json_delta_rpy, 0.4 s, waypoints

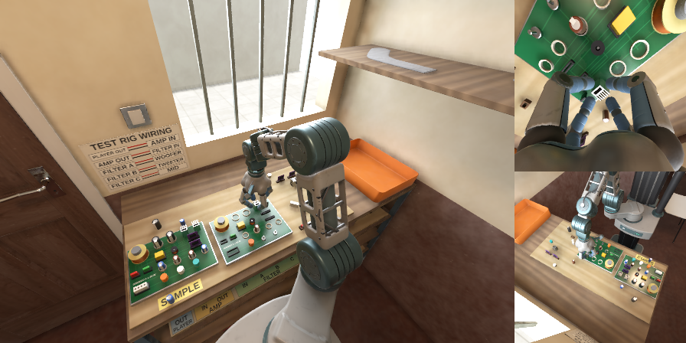R 509 -127 70, 0 -1 -100, 100 2 0, 35, tips 0 -27 157, 26 0 157, 0 27 157, -26 0 157. Base. Camera 15 124 713, 67 -35 -65, -46 -89 0

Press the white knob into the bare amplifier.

{"arm": {"position": {"x": 0.1, "y": 0.2, "z": 19.2}, "rotation": {"roll": 0.4, "pitch": 0.0, "yaw": -0.4}, "grip": 0.21, "thumb": {"thumb_x": 0.0, "thumb_y": 1.1, "thumb_z": -0.2}, "index": {"index_x": -0.6, "index_y": 0.0, "index_z": 0.0}, "middle": {"middle_x": 0.0, "middle_y": -0.6, "middle_z": -0.5}, "ring": {"ring_x": 0.0, "ring_y": 0.0, "ring_z": -0.2}}}
